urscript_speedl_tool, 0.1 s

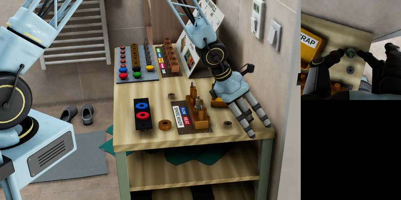R 276 686 1140, 42 90 13, 29 0 -96, 39, tips 0 -32 176, 30 105 172, 0 30 178, -30 105 172. Camera 724, -3 47 88, 100 6 0

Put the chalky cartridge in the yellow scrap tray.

speedl(in_tool([-0.013, -0.049, -0.201, 0.16, -0.35, -0.40]), a=5)
rq_move(189)
set_thumb([0.000, 0.000, 0.000])
set_index([0.000, 0.069, -0.048])
set_middle([0.000, 0.000, 0.000])
set_ring([0.000, 0.048, -0.039])
